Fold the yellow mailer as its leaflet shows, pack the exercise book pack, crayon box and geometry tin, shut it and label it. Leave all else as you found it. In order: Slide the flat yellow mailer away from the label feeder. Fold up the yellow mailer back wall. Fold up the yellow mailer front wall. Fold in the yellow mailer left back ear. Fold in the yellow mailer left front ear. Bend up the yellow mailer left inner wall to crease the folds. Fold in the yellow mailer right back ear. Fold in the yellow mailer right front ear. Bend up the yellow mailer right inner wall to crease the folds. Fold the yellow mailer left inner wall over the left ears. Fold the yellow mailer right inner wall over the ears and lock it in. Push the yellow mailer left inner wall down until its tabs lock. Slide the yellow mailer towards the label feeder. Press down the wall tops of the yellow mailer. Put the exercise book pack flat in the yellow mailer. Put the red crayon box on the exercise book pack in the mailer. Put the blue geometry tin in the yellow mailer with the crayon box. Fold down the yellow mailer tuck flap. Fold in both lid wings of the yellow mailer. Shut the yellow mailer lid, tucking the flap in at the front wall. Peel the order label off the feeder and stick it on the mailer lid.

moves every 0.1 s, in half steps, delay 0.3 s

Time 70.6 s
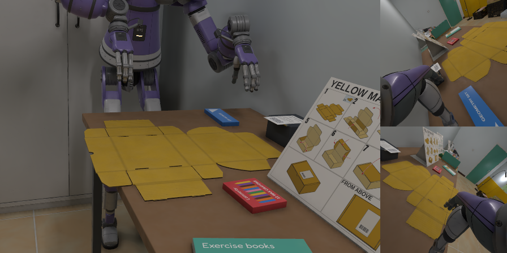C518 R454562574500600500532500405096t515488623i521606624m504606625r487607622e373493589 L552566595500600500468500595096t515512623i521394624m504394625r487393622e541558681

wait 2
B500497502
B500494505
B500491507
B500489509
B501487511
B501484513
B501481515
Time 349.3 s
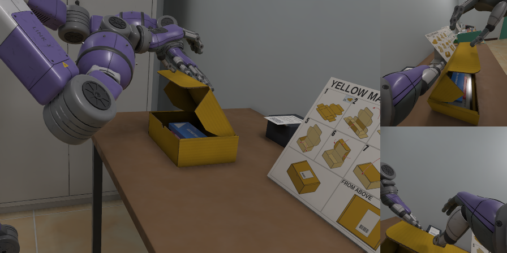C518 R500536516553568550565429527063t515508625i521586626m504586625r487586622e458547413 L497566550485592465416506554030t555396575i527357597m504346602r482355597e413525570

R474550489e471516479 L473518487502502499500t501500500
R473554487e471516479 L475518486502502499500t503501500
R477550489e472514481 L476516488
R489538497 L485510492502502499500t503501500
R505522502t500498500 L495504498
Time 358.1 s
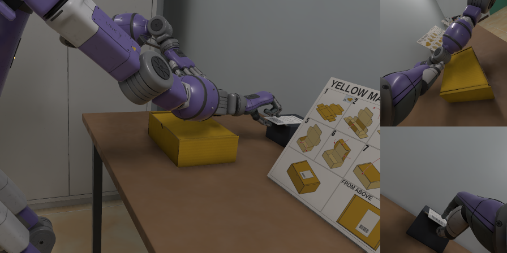C518 R571580542566569528564428527013t515527625i515566626m506544575r490540566e480541465 L500569558508599493428510568030t555396574i527356597m505347601r482355597e408532593

Rt500505500i501494500
Rt500505500i501494500
Rt500505500i501494500
Rt500505500i501494500
Rt500506500i500499500
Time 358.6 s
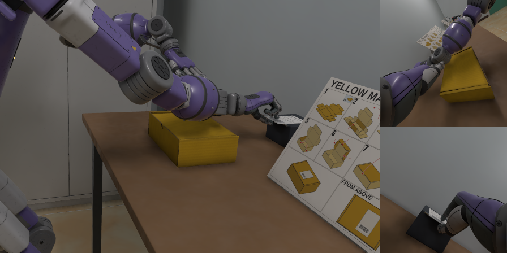C518 R571580542566569528564428527002t515534625i516560626m506544575r490540566e480541465 L500569558508599493428510568030t555396574i527356597m505347601r482355597e409532593

Rt500504499i500495499
Rt501509496i501490496m500500498r500500499
Rt502514494i503486494m500500497r500500497
Rt502516494i503484493m500500497
R500498500t501514495m500500497r500500497
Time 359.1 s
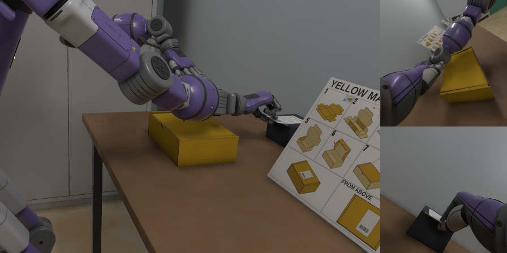C518 R571580542566569528564428527000t515537626i516555626m506544575r490540566e480541465 L499569558508599493428511568030t555396574i527356597m505347601r482355597e408532593

R503486501t501512496m500500497r500500497
R505472502m500500497
R508460503t501510496i503484493m500500497r500500497
R510448506i503485494m500500497
R512442505m500500497r500501497
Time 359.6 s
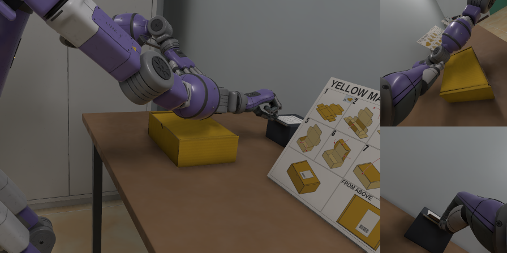C518 R572578542567569528564428527000t515542623i516554626m506544570r490540562e480541465 L500569558508599493428510568030t555396574i527356597m505347601r482355597e409532593

R513430507e524480485
R513418504i500487495m500500497r500501498e528474484 Lm500500501
R509428504
R504458503
Rt502512496m500501499r500501499
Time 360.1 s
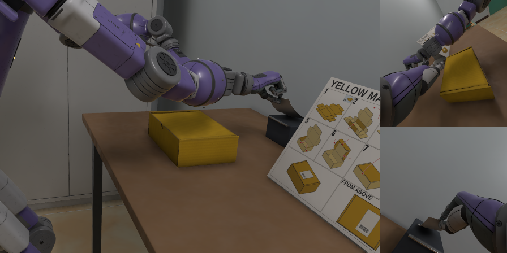C518 R575562543566569528564428527000t516541623i520551625m506544565r490541557e484538462 L500569558508599493428511568030t555396574i527356597m505347601r482355597e408532593

hold
R502500499500498500500
hold
R500500500
R483500493502502499500 L497500504500502500500
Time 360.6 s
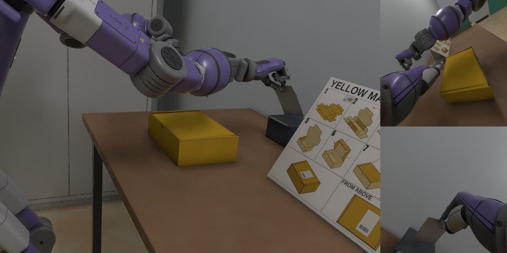C518 R576555544566569528564428527000t515541624i518551625m506545563r490542556e487535460 L500569558508599493428510568030t555396574i527356597m505347602r482355597e408532593

R449498479506506499500 L493502508501506502500
R419496465509510500500 L488506511504508503500
R409496459509510500500e468550438 L486506512504508503500
R407498458509510500500e466544441 L485506514504510503500
R407500458509510500500e460542448 L485506514504510503500
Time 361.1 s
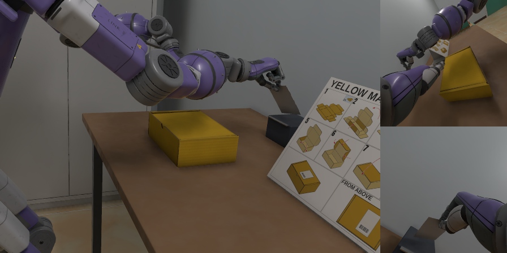C518 R569555541567568529564427524000t515541624i518551625m506545563r490542556e485539456 L499569559507600493430510570030t555396574i527356597m505347602r482355597e408532594

R408500460509510500500t503512495r500501500e456542457 L487506514504510503500
R408500460509510500500e453540461 L487506514504510503500
R407502458508510498500e452536464 L487506514502510504500
R408502460508510498500e449534466 L487504514502508504500
R410502460509510500500e447532471 L486506512504508503500
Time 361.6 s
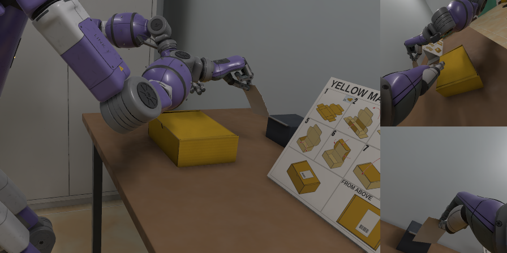C518 R545554530569566529566426512000t515542624i518551625m506545563r490543556e476551442 L495571563504600496436506576030t555396574i527356597m505347602r482355597e407530595

R408504460509510500500e445530472 L488506511504510503500
R405506459509510500500t504511496e443526471 L486506512504510503500
R405506459509510500500e441524472 L488504513504510503500
R423504468508508498500e452518480 L490504512504508503500
R460504482504506498500
